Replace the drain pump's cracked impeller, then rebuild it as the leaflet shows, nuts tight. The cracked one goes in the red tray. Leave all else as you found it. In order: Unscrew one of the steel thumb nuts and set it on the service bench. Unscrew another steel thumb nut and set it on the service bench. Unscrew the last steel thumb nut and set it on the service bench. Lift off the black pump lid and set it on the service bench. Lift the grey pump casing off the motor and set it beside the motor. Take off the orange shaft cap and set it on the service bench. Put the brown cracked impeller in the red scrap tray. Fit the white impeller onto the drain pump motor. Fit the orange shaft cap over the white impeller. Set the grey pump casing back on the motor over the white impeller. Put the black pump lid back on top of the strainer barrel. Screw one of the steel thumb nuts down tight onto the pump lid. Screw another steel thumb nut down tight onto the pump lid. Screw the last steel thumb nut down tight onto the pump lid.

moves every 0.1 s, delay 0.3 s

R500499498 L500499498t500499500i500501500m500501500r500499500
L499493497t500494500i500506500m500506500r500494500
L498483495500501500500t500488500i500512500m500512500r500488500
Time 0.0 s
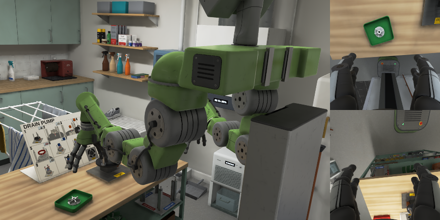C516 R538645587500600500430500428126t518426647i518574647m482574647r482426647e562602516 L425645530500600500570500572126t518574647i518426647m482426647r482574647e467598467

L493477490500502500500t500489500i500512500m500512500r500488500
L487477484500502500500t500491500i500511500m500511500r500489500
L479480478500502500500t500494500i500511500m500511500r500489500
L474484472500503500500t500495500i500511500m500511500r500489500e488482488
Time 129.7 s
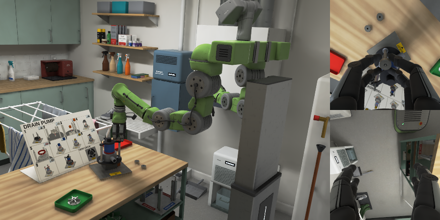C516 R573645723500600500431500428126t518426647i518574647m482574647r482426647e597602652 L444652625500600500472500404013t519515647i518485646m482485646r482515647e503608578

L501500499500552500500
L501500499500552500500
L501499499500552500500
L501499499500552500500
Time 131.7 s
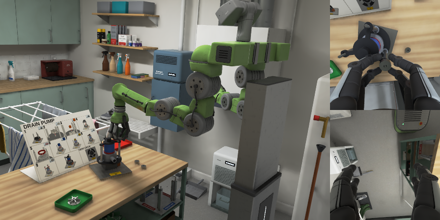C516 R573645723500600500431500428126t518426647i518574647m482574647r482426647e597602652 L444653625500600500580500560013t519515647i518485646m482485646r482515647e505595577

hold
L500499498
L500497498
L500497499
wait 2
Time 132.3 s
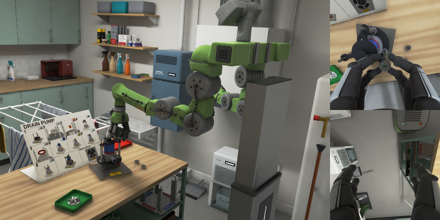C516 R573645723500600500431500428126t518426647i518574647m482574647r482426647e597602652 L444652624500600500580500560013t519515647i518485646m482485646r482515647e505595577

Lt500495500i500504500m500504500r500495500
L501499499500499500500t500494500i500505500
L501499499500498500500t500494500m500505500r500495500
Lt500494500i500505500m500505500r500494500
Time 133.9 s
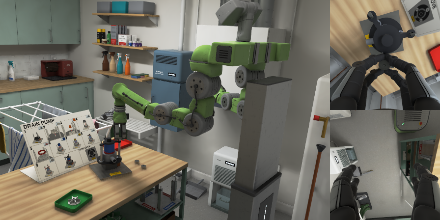C516 R573645723500600500431500428126t518426647i518574647m482574647r482426647e597602652 L444652625500600500444500583000t519504647i518493646m482492646r482504645e504603577

L501499499500444500500
L501499499500444500500
L501499499500444500500m500515493
L501499499500445500500
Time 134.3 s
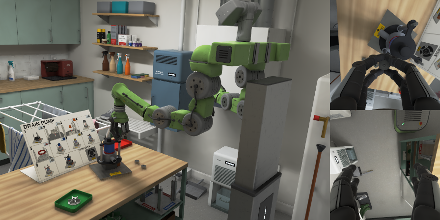C516 R573645723500600500431500428126t518426647i518574647m482574647r482426647e597602652 L444652624500600500403500524000t519504647i518493646m482492646r482504645e503607578

L501499500500445500500
L500499500500444500500e498503502
L500499500500444500500
L500499500500445500500e498500502
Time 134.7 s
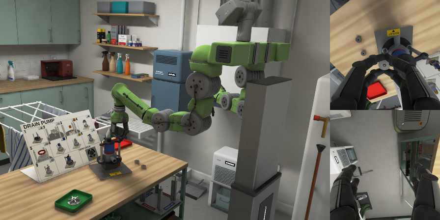C516 R573645723500600500431500428126t518426647i518574647m482574647r482426647e597602652 L444652624500600500417500445000t519504647i518493646m482493646r482504645e502612578

L500499500500444500500e498499501
L500499500500444500500e498499501
L500499500500444500500e498499501
L500499500500444500500e498499501
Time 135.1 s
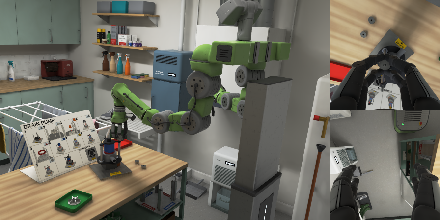C516 R573645723500600500431500428126t518426647i518574647m482574647r482426647e597602652 L444652624500600500496500400000t520504647i518493646m482496645r482502645e502612579

L500499500500445500500e499499501
L500499500500444501500e499500500
L500499500500444501500
L500499500500444500500
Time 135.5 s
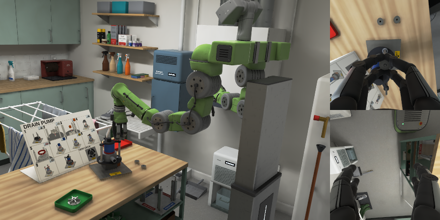C516 R573645723500600500431500428126t518426647i518574647m482574647r482426647e597602652 L444652624500600500571499430000t520504647i518493646m482496644r482503645e502612579

L500499500501445500500
L500499500500448500500
L500499500500467500500
hold
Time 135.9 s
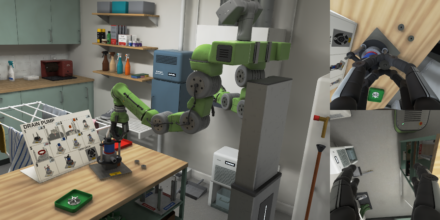C516 R573645723500600500431500428126t518426647i518574647m482574647r482426647e597602652 L444652624500600500600500495000t519504647i518493646m482496644r482502645e501615579

hold
hold
L499498500500500500500t499490495i500514494m500510496r500490495
L499498500500503500500t499498497i500505497m500502498r500499498
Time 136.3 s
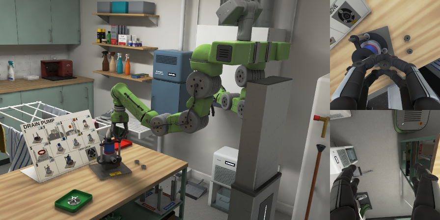C516 R573645723500600500431500428126t518426647i518574647m482574647r482426647e597602652 L444652624500600500597500524000t519504647i518493646m482496644r482502645e501616580

L499498500500522501500t499507499i500495500m500492501r500509501
L500498500500543501500t499510500i500492501m500489502r500512502
L501498500500554500500t499509501i500492501m500487503r500512502
L501499500500556500500t499507501m500492502r500509501
L501499499500555500500t500503500m500497500r500505500
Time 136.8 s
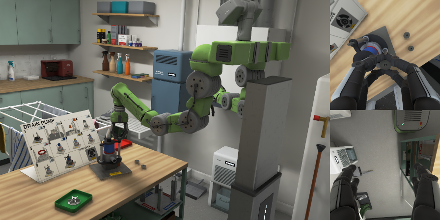C516 R572645723500600500431500428126t518426647i518574647m482574647r482426647e597602652 L444652624500600500600500494004t519510646i518490646m482491645r482509646e501615579

L501500498500555500500t501500500r500501500
L501500498500555500500t500499500m500501500r500498500
L500499499500555500500
L501499499500555500500t500499500
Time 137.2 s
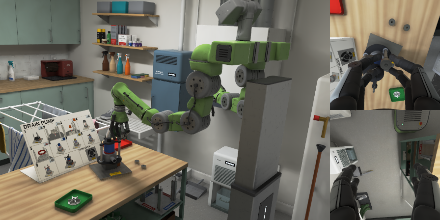C516 R573645723500600500431500428126t518426647i518574647m482574647r482426647e597602652 L444652625500600500563500422015t518516647i518485647m482484646r482518647e502612579

L501499499500555500500
L501500499500554500500
L500500499500554500500
L500499499500555500500
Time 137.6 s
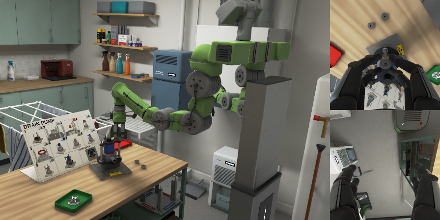C516 R573645723500600500431500428126t518426647i518574647m482574647r482426647e597602652 L444651625500600500476500403014t519515647i518485647m482485647r482515647e503608578

L501498499500555500500
L501499499500554500500
L501500499500554500500
L501500498500555500500
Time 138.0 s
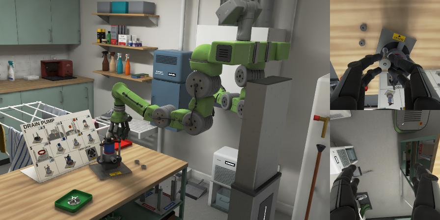C516 R573645723500600500431500428126t518426647i518574647m482574647r482426647e597602652 L444651625500600500413500451014t519515647i518485647m482485647r482515647e504604578

L501499499500555500500
L500499499500554500500
L500499499500554500500
L501499499501555500500
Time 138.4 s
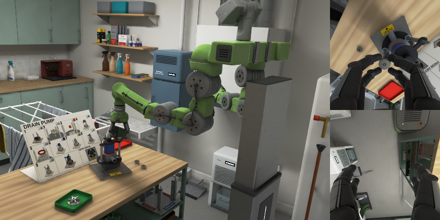C516 R573645723500600500431500428126t518426647i518574647m482574647r482426647e597602652 L444652625500600500405500530014t519515647i518485647m482485647r482515647e504601577

L501500499501555500500
L501500498500554501500e500497500
L501499499500554501500
L501499499500555500500e499500501
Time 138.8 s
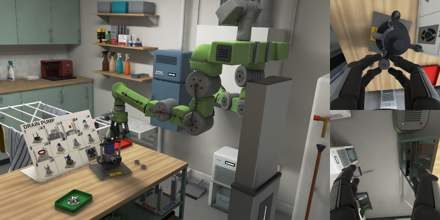C516 R573645723500600500431500428126t518426647i518574647m482574647r482426647e597602652 L444652625500600500457500590014t519515647i518485647m482485647r482515647e504597577

L500499499500551500500
L500500499500532500500
hold
L501500498500502500500
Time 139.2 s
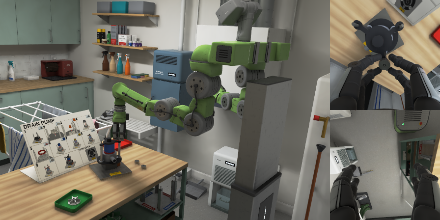C516 R573645723500600500431500428126t518426647i518574647m482574647r482426647e597602652 L444652625500600500530500595014t519515647i518485647m482485647r482515647e505596577

hold
hold
Lt500497500i500503500m500503500r500497500
Lt500495500i500505500m500505500r500495500
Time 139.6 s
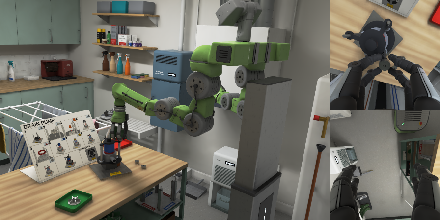C516 R573645723500600500431500428126t518426647i518574647m482574647r482426647e597602652 L444652624500600500535501594014t519515647i518485647m482485647r482515647e505596577

Lt500495500m500505500r500495500
Lt500495500i500505500m500505500r500495500
Lt500495500i500505500m500506500r500499500
Lt500495500i500505500m500501499
L500499499501496500500t500499500i500501500m500503499r500497499
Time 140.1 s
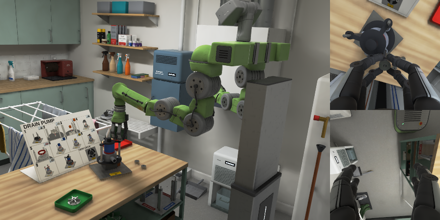C516 R573645723500600500431500428126t518426647i518574647m482574647r482426647e597602652 L444652625500600500535501594003t519509647i518490647m482489647r482511647e505596577

L500499499501477500500t500496497i500506496m500509496r500490496
L501499499500457500500t500493496i500511494m500514494r500486494
L501499499500448500500t500494497i500509496m500513495r500489496
L500499500500446500500t500494497i500510496m500512495r500490495
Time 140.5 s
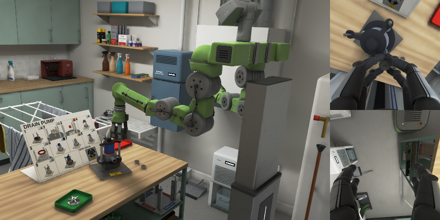C516 R573645723500600500431500428126t518426647i518574647m482574647r482426647e597602652 L444652624500600500521500598000t519507647i518493646m482490647r482510647e505597577

L500499499500446500500t500492497i500511495m500512495r500489495
L500499499500446500500t500491496i500513494m500514494r500488494
L500499499500446500500t500490495i500515493m500513493r500488494
L500499499500446500500
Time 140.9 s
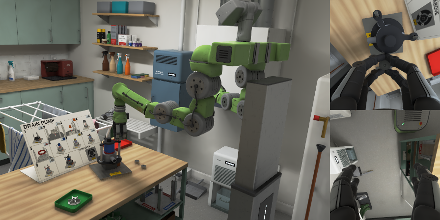C516 R573645723500600500431500428126t518426647i518574647m482574647r482426647e597602652 L444652625500600500437500578000t519506646i518494646m482496645r482504644e504601577

L500499499500446500500
L500499499500446500500
L500499499500446500500
L500498500500446500500t499493497m500513494
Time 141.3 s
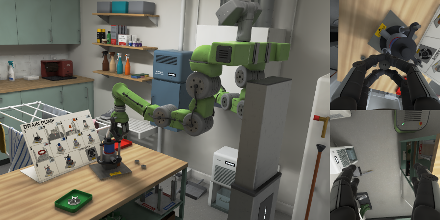C516 R573645723500600500431500428126t518426647i518574647m482574647r482426647e597602652 L444652625500600500402500518000t519505646i518494646m482497645r482503644e504606578

L500499500500446500500
L500499500500446500500
L499499499500446500500r500489495e498504502
L499499499500446500500t499492496
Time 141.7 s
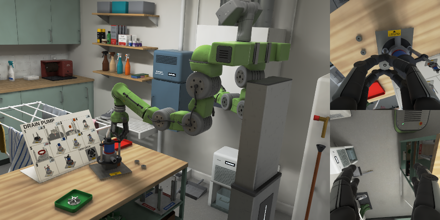C516 R573645723500600500431500428126t518426647i518574647m482574647r482426647e597602652 L444652624500600500419500441000t520503645i518497645m482497645r482502644e503610578

L500499499500446500500m500513493e498501500
L500499499500445500500i500513493
L500499499500446500500r500488494e498500501
L500499499500446500500e499499500
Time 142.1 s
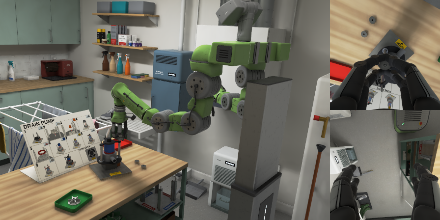C516 R573645723500600500431500428126t518426647i518574647m482574647r482426647e597602652 L444652625500600500487500401000t520503645i518497645m482497645r482503644e502612579

L500499499500446501500e499499500
L500499499500446501500e499500500
L500499499500446500500e499500500
L500499499501445500500
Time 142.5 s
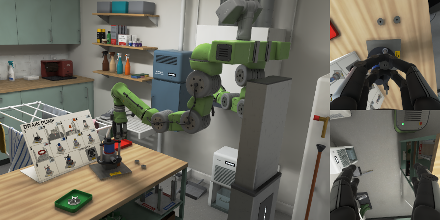C516 R573645723500600500431500428126t518426647i518574647m482574647r482426647e597602652 L444652625500600500563500422000t520503645i518497645m482497645r482503645e502612579

L501499499500446500500e497506501
L501499499500450500500
L501498500500468500500
L500496500
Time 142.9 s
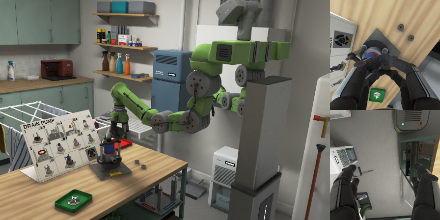C516 R573645723500600500431500428126t518426647i518574647m482574647r482426647e597602652 L444652624500600500600500492000t520503645i518497645m482498645r482503645e502613579

hold
hold
hold
L501488500
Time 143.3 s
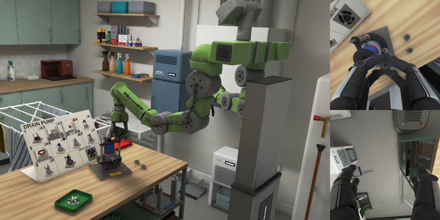C516 R573645723500600500431500428126t518426647i518574647m482574647r482426647e597602652 L444651624500600500598500521000t520503645i518497645m482497645r482503645e501614579

L501479501500503500500
L503481507500515500500
L505490514500529500500t499493497i500510495m500510495r500490495
L506495521500542500500t499494497i500509496m500509496r500492496
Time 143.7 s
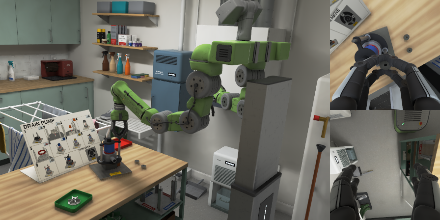C516 R573645723500600500431500428126t518426647i518574647m482574647r482426647e597602652 L444647625500600500598500519000t520503645i518497645m482497645r482503645e501611580

L508498525500549500500t499493497i500511495m500511495r500490495
L508499527501552500500t499492496i500513494m500512494r500488494
L508501527501552500500i500513493m500513493r500487494
L508506524501552500500t498491496i500514493
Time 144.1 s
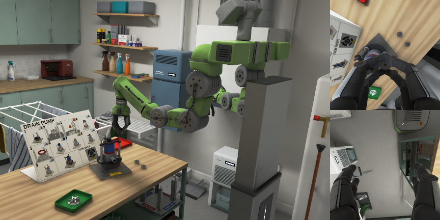C516 R573645723500600500431500428126t518426647i518574647m482574647r482426647e597602652 L446644634500600499593500463000t520503645i518497645m482497645r482503645e501606585

L507512521501552500500
L506518518501552500500
L504522514501552500500t499490495m500514493r500486493
L503525510501552500500
